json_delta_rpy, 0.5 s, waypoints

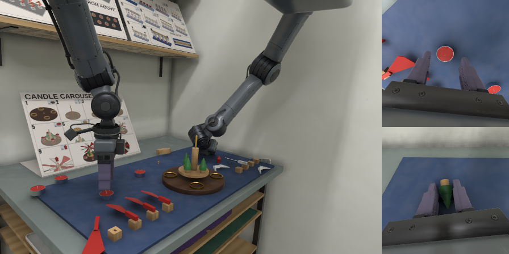R 411 -291 877, 25 -82 -51, -96 -29 0, 31. L 362 282 914, 0 0 -100, 75 -66 0, 55. Base. Camera -207 644 1203, 61 -77 -19, -77 -63 7

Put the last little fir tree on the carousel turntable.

{"right": {"position": {"x": 0.0, "y": 0.0, "z": 4.0}, "rotation": {"roll": -0.6, "pitch": -0.1, "yaw": 0.0}, "grip": 0.00}, "left": {"position": {"x": -0.1, "y": 0.3, "z": 0.0}, "rotation": {"roll": 0.0, "pitch": -0.2, "yaw": -0.1}}, "base": {"forward": -0.1, "left": 0.4, "turn_left": 0.0}}
